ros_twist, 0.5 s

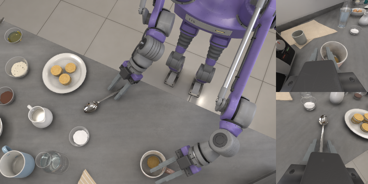R 564 -218 14, 62 -36 -70, -50 -87 0, 36. L 776 54 87, 66 -56 -50, -64 -76 0, 28. Camera 818 24 951, -30 -16 -94, -43 90 -2

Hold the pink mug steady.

right_twist: {linear: {x: 0.000, y: 0.001, z: 0.000}, angular: {x: 0.00, y: 0.00, z: 0.00}}
right_gripper: {position: 0.000}
left_twist: {linear: {x: 0.000, y: 0.000, z: 0.000}, angular: {x: 0.00, y: 0.00, z: 0.00}}
left_gripper: {position: 0.000}
